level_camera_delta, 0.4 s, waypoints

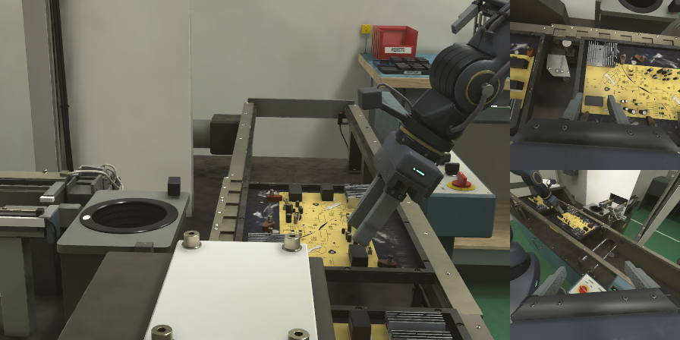R 449 130 1347, -70 54 -46, -64 -19 75, 110. L 140 320 802, -51 86 1, 2 0 100, 46. Camera 1278, 0 29 96, 100 -2 0

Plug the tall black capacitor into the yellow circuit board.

R500500500 L500493500500500500500
